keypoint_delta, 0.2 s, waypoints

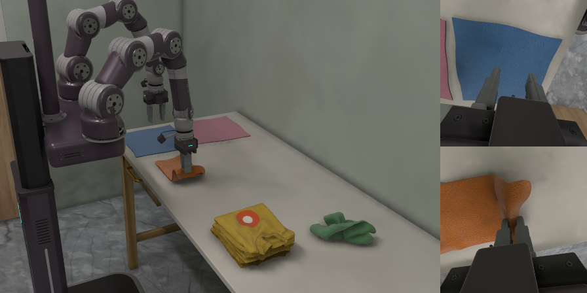R -104 812 1544, 6 99 -9, 48 -10 -87, 11. L -254 727 1843, -1 100 0, -88 -1 -48, 44. Base. Camera 1648, 1 42 91, 100 -3 0

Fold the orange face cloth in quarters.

R479479538515498477510494485 L499500500502501500502500500 B500500500
